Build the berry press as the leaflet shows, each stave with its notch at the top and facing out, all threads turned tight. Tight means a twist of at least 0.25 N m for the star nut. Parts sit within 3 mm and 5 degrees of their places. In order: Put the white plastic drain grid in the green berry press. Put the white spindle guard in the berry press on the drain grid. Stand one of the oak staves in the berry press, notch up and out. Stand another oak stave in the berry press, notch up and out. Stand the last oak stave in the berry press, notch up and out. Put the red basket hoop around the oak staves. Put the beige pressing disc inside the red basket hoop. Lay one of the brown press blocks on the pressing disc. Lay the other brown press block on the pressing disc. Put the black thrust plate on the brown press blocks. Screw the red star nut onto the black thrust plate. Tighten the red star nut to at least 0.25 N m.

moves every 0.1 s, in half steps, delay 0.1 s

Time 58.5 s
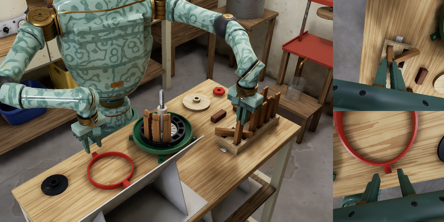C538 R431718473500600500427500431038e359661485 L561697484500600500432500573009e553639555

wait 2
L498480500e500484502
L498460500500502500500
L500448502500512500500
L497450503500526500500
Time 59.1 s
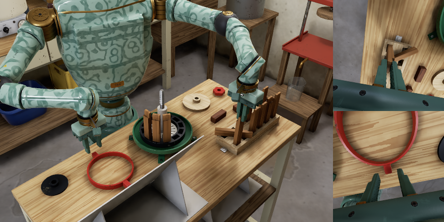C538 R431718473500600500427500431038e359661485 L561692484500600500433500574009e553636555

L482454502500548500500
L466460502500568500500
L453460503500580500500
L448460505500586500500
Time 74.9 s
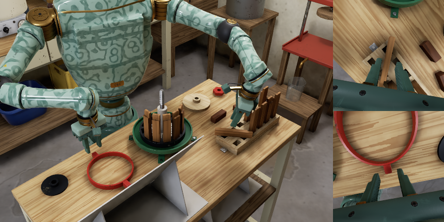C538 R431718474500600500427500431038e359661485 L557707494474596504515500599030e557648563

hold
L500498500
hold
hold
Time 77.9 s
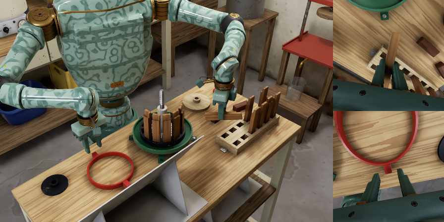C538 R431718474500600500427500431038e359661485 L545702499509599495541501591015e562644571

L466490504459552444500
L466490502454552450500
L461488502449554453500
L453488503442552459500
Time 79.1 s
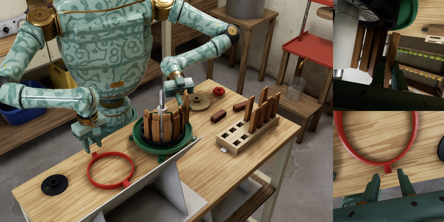C538 R431718473500600500427500432038e359661485 L513697503523530407597501524015e562664587

hold
hold
hold
hold
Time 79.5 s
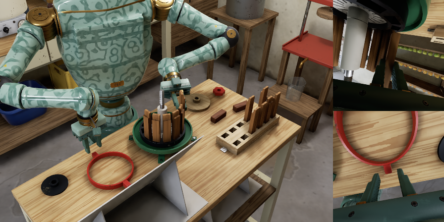C538 R431718474500600500427500431038e359661485 L510698503521526406598502522015e562665586

L498504499501500498500
L495508497503500497500
L495512497
L498514499
L500520500
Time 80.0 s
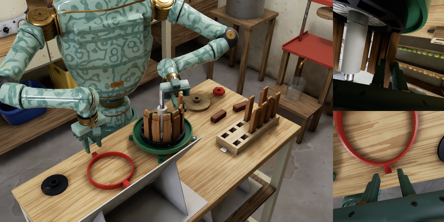C538 R431718473500600500427500431038e359661485 L509699503521528406598500522015e561666585

L500522502
L500524502
L500524500500500498500
L500516502
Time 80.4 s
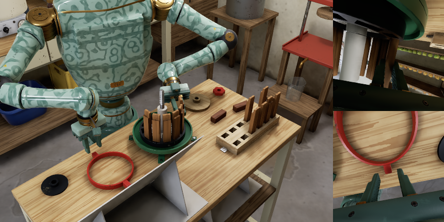C538 R431718473500600500427500431038e359661485 L509704503521528406598500522015e560668585

hold
hold
L500502502502500500513
hold
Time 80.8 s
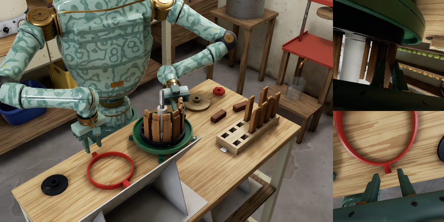C538 R431718473500600500427500432038e359661485 L509706503521527406598500522015e560669585

L500498500
hold
L499498502
L496498517
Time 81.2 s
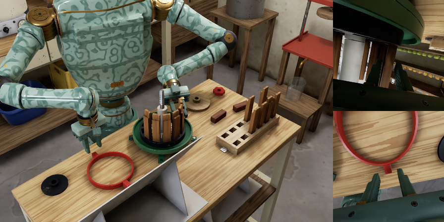C538 R431718474500600500427500431038e359661485 L509706503521527406598499522028e560669585

L494498533
L491498539498500500500
L493500539
L511500528500502500500e512484522
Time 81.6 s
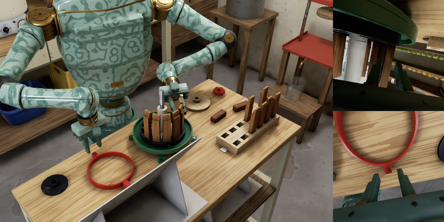C538 R431718474500600500427500431038e359661485 L508706508521527406598500522028e560670588

L535500518504502501500
L564500515507504502500
L583500518509502504503
L595488509516490504500
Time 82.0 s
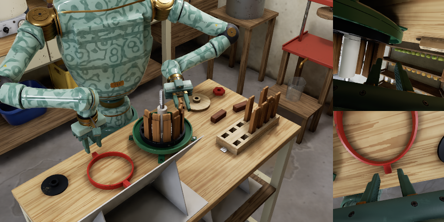C538 R431718473500600500427500431038e359661485 L515706513519530406598500520028e564663596

L599474493522472505500
L595462476527452510500e510460481
L589454469531438515500
L580454474534430520500
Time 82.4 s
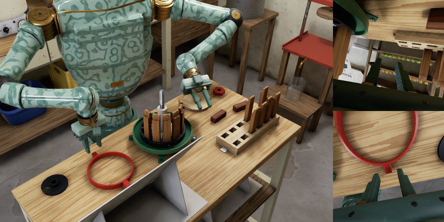C538 R431718474500600500427500432038e359661485 L535702512533543416593501537031e568652602

L571458486537426526500
L559464497537426534500
L547468507533426539500e489458431
L535474516526424545500
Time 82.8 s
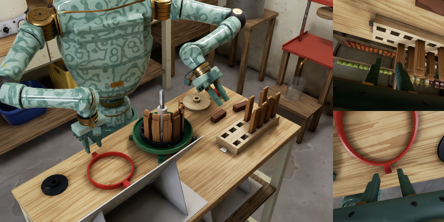C538 R431718474500600500427500431038e359661485 L551693509556569454562501578031e567646588

L528478522520424548500
L524482523515426552500
L522482521507426552500
L530482519500426549500
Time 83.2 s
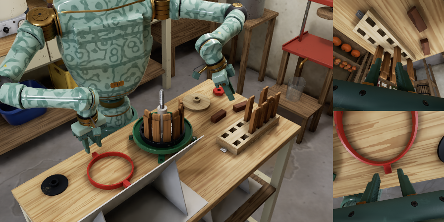C538 R431718473500600500427500431038e359661485 L558689512541591494513500599031e566638581

L542484518493424545500
L555488515489424538500
L567492512486428528500
L564496509490442517500
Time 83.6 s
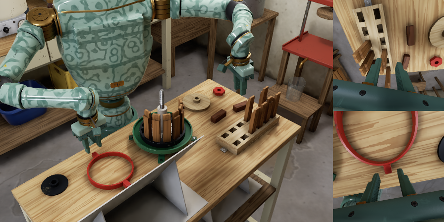C538 R431718474500600500427500431038e359661485 L566686516509599504459500591031e567635586

L549498508494462510500
L526498504497480503500
L511500501
L502500501
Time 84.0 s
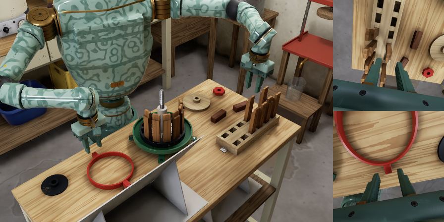C538 R431718473500600500427500431038e359661485 L577685517499600500432499574031e568635589

hold
hold
L498508500
L498520500
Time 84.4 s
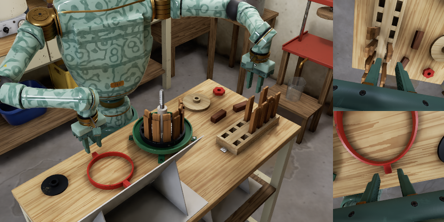C538 R431718473500600500427500431038e359661485 L577686517500600500432500574031e568635589

L498534500
L500544500
L500544500
L500534502
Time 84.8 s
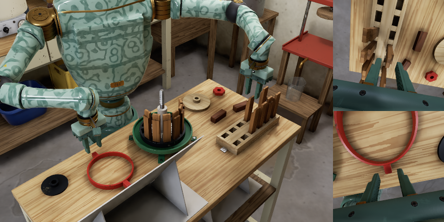C538 R431718474500600500427500431038e359661485 L577694517500600500432499574031e568638589

L500520502
hold
L498500500
L498500500500500500469
